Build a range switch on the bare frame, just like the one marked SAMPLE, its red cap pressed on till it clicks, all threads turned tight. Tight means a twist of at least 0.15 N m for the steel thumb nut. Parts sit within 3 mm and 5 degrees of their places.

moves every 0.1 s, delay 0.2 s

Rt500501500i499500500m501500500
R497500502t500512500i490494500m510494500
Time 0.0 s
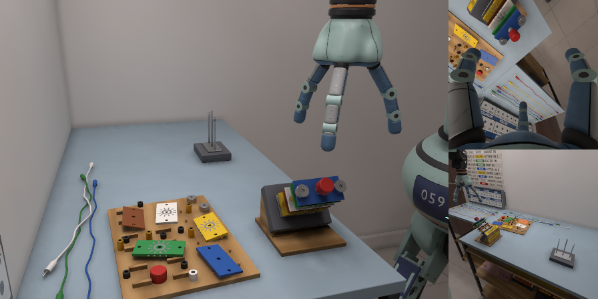C518 R543537389499600500557501418142t500418647i571541647m429541647e606437436

R492500505
R492500505t500511499i491495499m509495499
R496500502t500507499i491495499m509495499
Rt500506500i490495500m510495500
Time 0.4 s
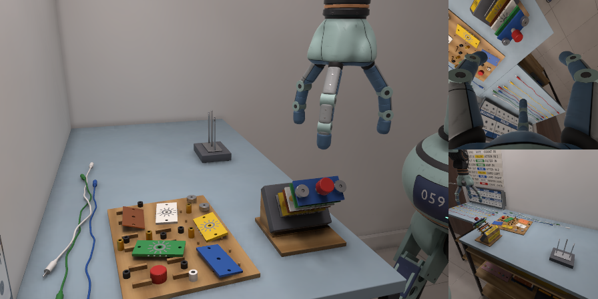C518 R540537391499600500557501418126t500429647i561535647m439535647e605438437

Rt500505500i490494500m510494500
Rt500506500i489494500m511494500
Rt500507500i490494500m510494500
R500498500t500508500i490494500m510494500
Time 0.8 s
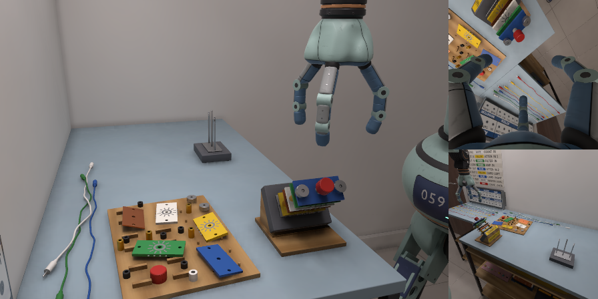C518 R540537391499600500557501418104t500437647i551529647m449529647e604438436

R499491499t500508500i490494500m510494500e500492500
R498482498t500508500i490494500m510494500e499481499
R497478498500500501500t500509500i490494500m510494500e498473499
R498481499t500510500i490494500m510494500e498473499
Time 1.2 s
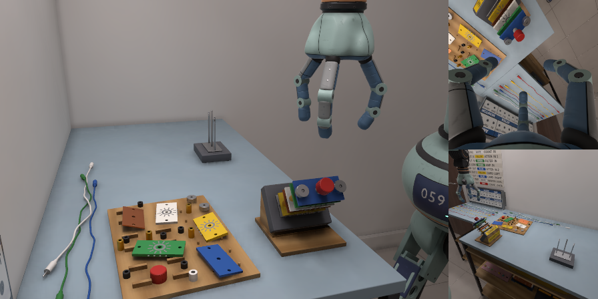C518 R540534391499600500557501418080t500446646i539523647m461523647e605437437

R501487500t500512500i490494500m510494500e497478498
R503495502500500499500t500512500i489494500m511494500e497488498
R503501502t500512500i489494500m511494500
Rt500512500i495497500m505497500
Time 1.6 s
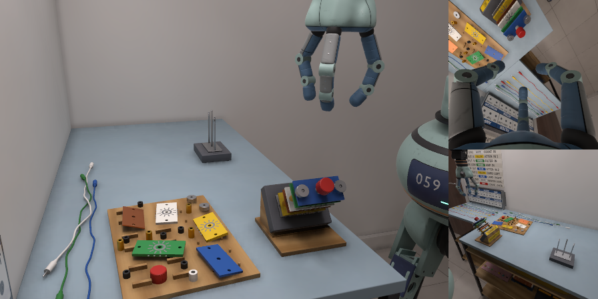C518 R539526390498600500557501418053t500459647i527516647m473516647e604426436

R502498501500500500500t500512500i495497500m505497500
Rt500512500
Rt500503499i493496498m507496498
Rt500499500i499499500m501499500
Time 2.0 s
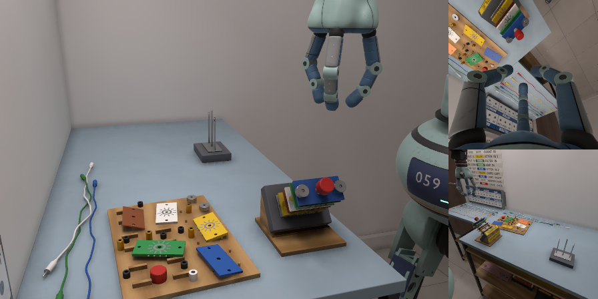C518 R541527391499600500557501418031t500474647i519511647m481511647e604425436

Rt500504499i495497498m505497498 B502499494
Rt500511497i490494495m510494495 B504498480
Rt500501500i502501500m498501500 B507497462
Rt500499501 B511496447
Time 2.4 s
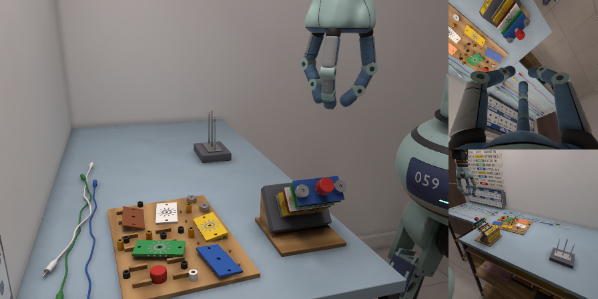C518 R539527392499600500556501417021t500478646i515509646m485509646e603425436

Rt500497502i507504503m493504503 B513495440
B513494437
B512494441
B510495450
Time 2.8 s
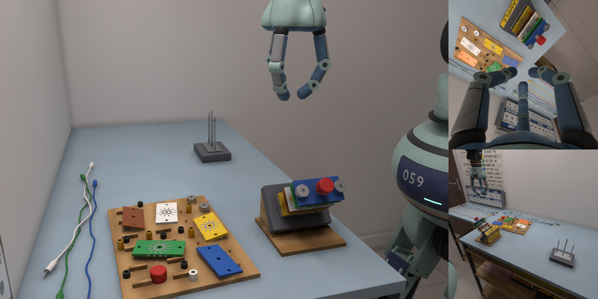C518 R524527408499600500542501409023t500480646i517510646m483510646e596425440

B507497464
B503499481
hold
hold
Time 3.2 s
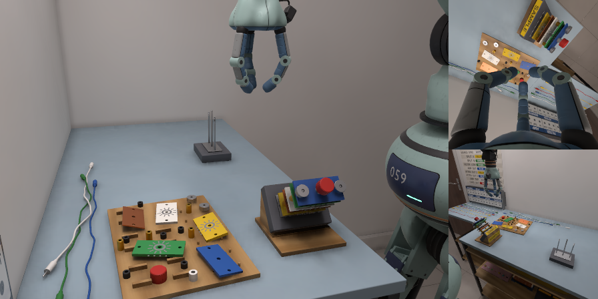C518 R513527423500600500528500404024t500480647i517510646m483510646e588425446

hold
hold
R498502500t500501500i499500500m501500500
R492508503500501500500t500502499i497498499m503498499
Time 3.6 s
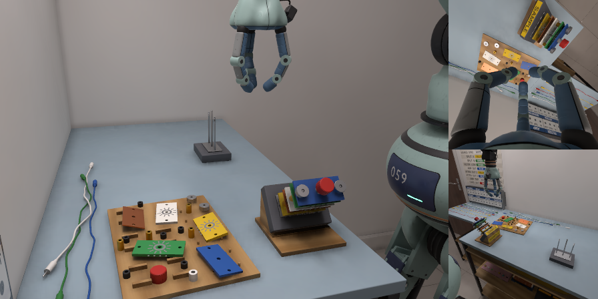C518 R514527423499600500529501404024t500480647i517510646m483510646e588425446

R483515507500502500500t500507497i491495496m509495496
R472524511500504500500t500502499i497498499m503498499
R464531514500505500500t500506498i493496497m507496497
R459536516500505500500t500498501i502501501m498501501
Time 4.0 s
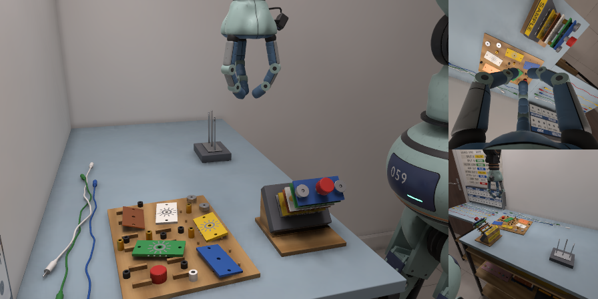C518 R507533426500600500525500403012t500485645i511507644m489507644e580429445

R456539517500505501500t500503499i496497498m504497498
R455541518500505501500t500498501i502501501m498501501
R456539518500506501500t500502499i497498499m503498499
R455539517500506501500t500497502i505503503m495503503
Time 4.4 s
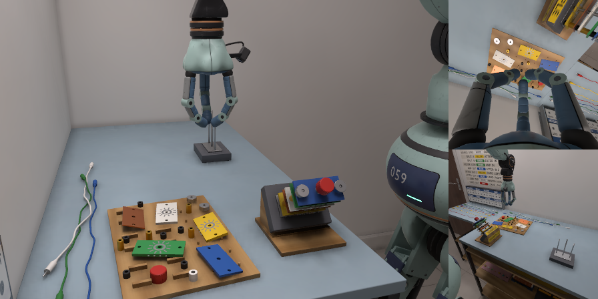C518 R490548432501600500519500402009t500486645i510506644m490506644e566439445

R454541518500506501500
R455540518500505501500
R456539517500505501500
R461537515500505501500
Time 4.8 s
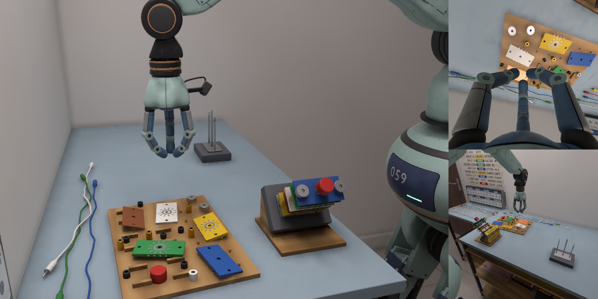C518 R471565440501600500510500400016t500484646i513508646m487508646e548459448

R469535512500504502500
R480530507
R490523503500501501500
R497512501
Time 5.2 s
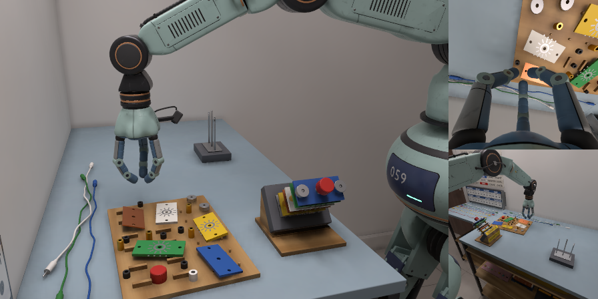C518 R455581446501600500503500400018t500483646i515508646m485508646e536485451

hold
hold
R499507503500504501500
R499514505500508501500
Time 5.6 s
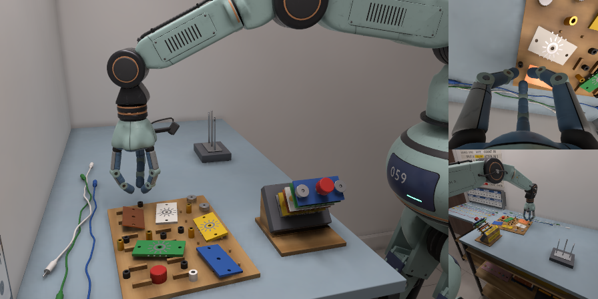C518 R454586446500600500503500400018t500483646i515508646m485508646e535492451

R499517504500507500500
R499515502
R500515501500501500500
R500512500
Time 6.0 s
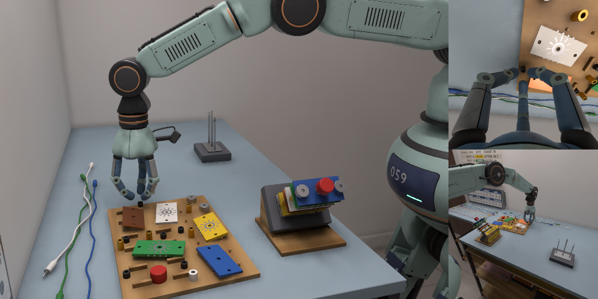C518 R453592448500600500494500400018t500483646i515508646m485508646e534496452

R500508500
hold
hold
Rt500505500i496498500m504498500
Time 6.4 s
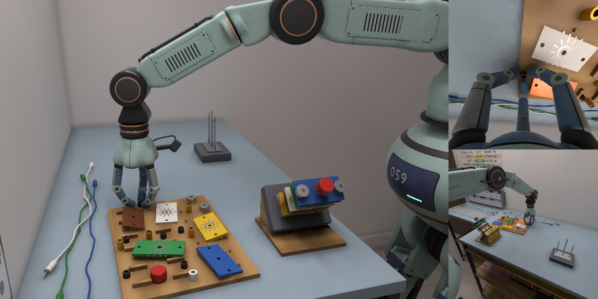C518 R453596448500600500494500400018t500483646i515508646m486508646e534500452

hold
Rt500505500
Rt500505500i495498500m504498500
Rt500505500i495497500m504498500
Rt500501499i498499499m501499499
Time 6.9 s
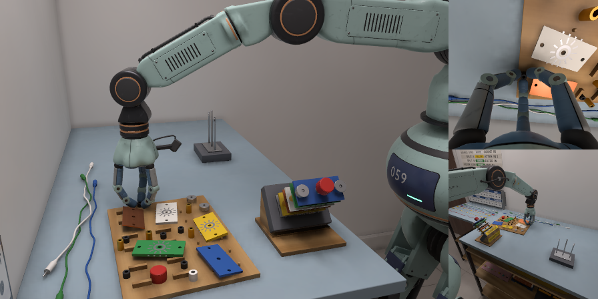C518 R453596448500600500494500400011t500488647i513507647m489507646e534499452

Rt500502498i495498497m504497497
hold
hold
Ri496498498m503499499
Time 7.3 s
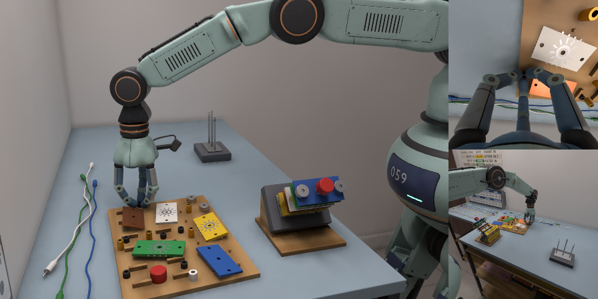C518 R453596448500600500494500400009t500489647i512507647m490506647e534499452

hold
hold
R500496500
R500490500
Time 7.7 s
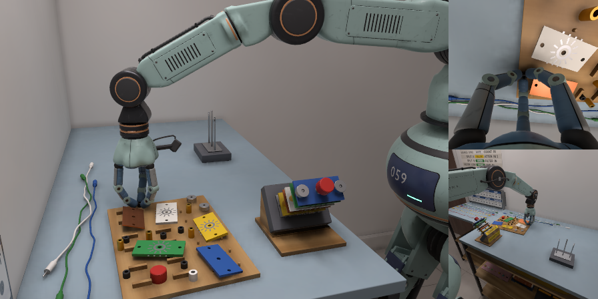C518 R453596448500600500494500400008t500489646i512507647m490506646e534500452

R501482502
R503478508
R508478524
R514482541
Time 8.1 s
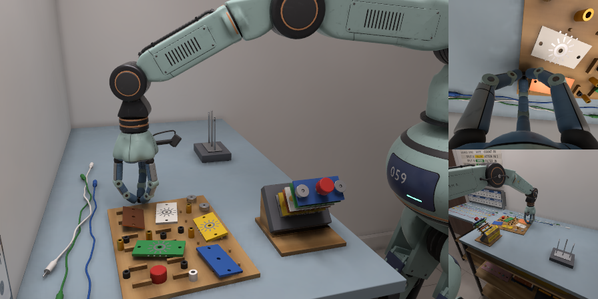C518 R454590449500600500494500400008t500489646i512507647m490506647e534493453

R517482551
R519482556
R520481558
R520482556501500500500
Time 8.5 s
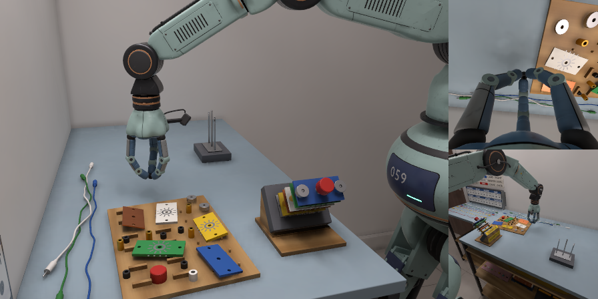C518 R459583464499600500494500400008t500489646i512507647m490506647e537482460

R520481558
R520481559m503497498
R520482557
R519482557
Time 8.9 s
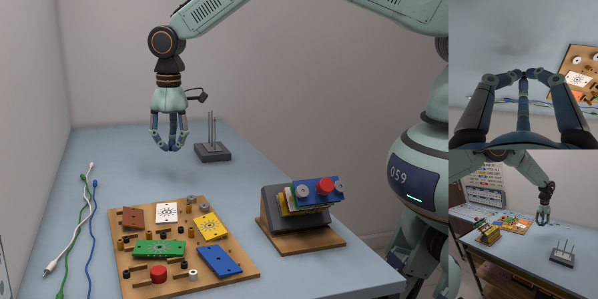C518 R469574493499600500494500400008t500489646i512507647m490506647e544469477

R519482556501501499500
R520482557
R520482556
R519482556
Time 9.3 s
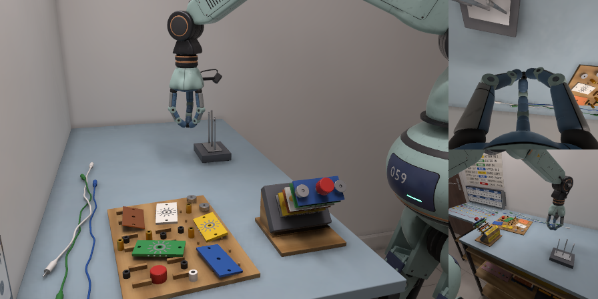C518 R477565518500600500493500400008t500489646i512507647m490506646e550465489

R517485551
R515489545
R510501530
R505511516
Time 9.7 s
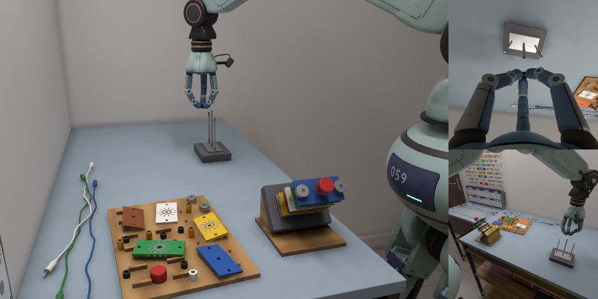C518 R485559540500600501493501400008t500489646i512507647m490506646e554465497

R502509506
hold
R500500500
hold
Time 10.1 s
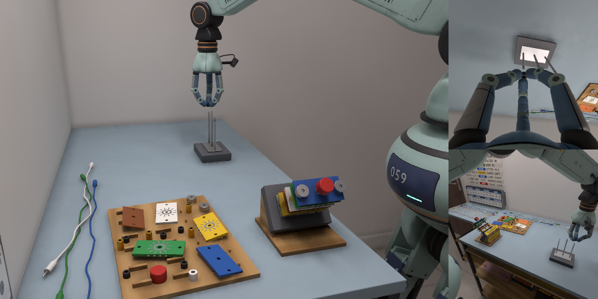C518 R488561549500600501493501400008t500489646i512507647m490506646e555468502

R499501500i497497498m503499498
R500505500
R500509500
R500510500
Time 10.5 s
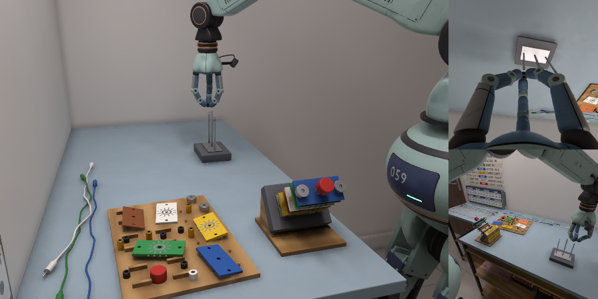C518 R487561549500600501493501400008t500489646i512506646m490506646e555469502

R500510500
R500512500
R500517500
R500524500
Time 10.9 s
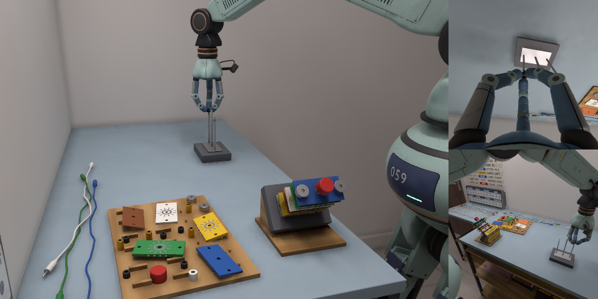C518 R488566549500600501493501400008t500489646i512506646m490506646e554470503

R500531500
R500536500
R500532501i496499499m502499499
R500525500
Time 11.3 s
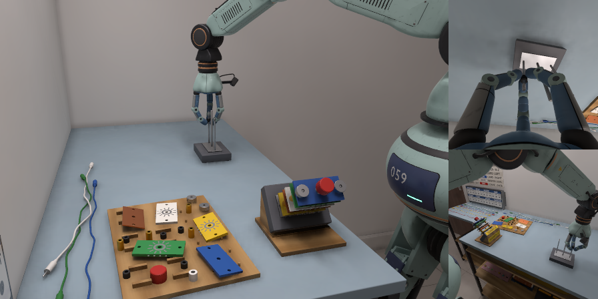C518 R488577549500600501493501400008t500489646i512506646m490506645e552476504

R500518500
R500510500
hold
R500500500
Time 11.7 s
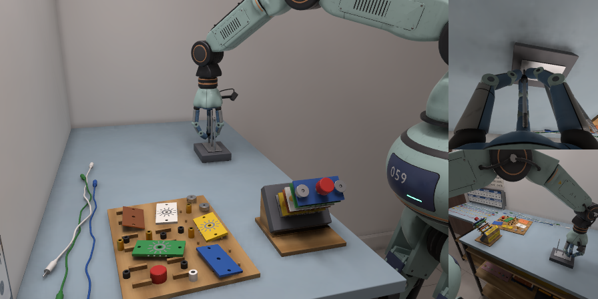C518 R487588549500600501493501400008t500489646i512506647m490506646e550483505

hold
Ri497499499m502499500
Rt500501500i499500500m501500500
Rt500499500i501501500m499500500
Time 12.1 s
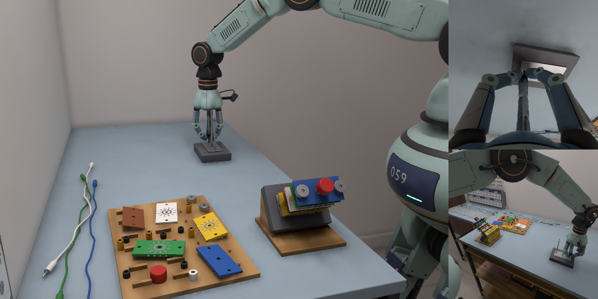C518 R487588549500600501493501400008t500489646i512506647m490506646e550483505

Rt500496500i503501500m497502500
Ri503502500
Rt500497500
Rt500497500i501501500
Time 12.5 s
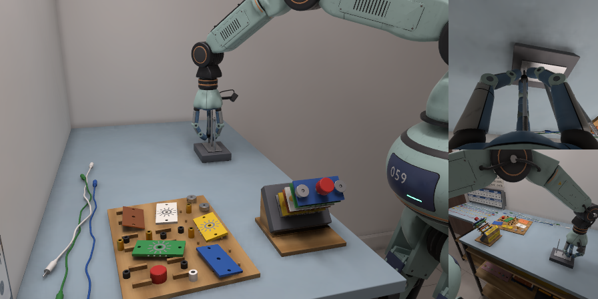C518 R487588549500600501493501400012t500487646i514507647m488507646e550483505

Rm499501500
hold
Rm499500500
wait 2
R500488500t500498500i501501499m498501500
R500474500
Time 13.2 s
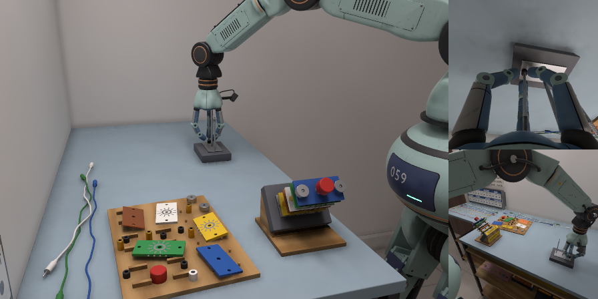C518 R487588549500600501493501400018t500483646i515508647m486508646e550483505

R500459500i501501500
R500450499
R500445492499502500500
R499450482499505499500
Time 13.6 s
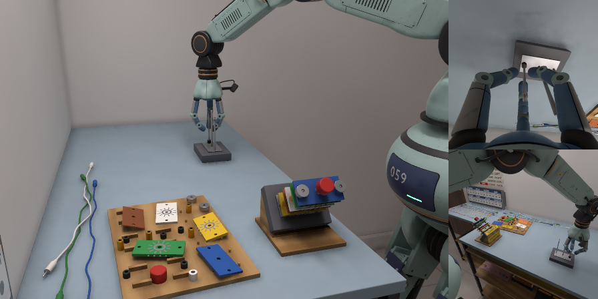C518 R487574549500600501493501400021t500481646i516509646m484509646e553473503

R497473463500510499500
R495500445500515500500
R495512438499517500500
R495513438499517499500
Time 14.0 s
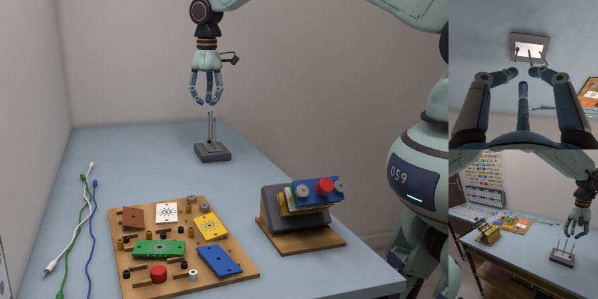C518 R487559537500600501482501402021t500481646i517509647m484509646e555460494

R495513436500518499500
R496513437500517500500
R495513437499517500500
R495514437499518500500
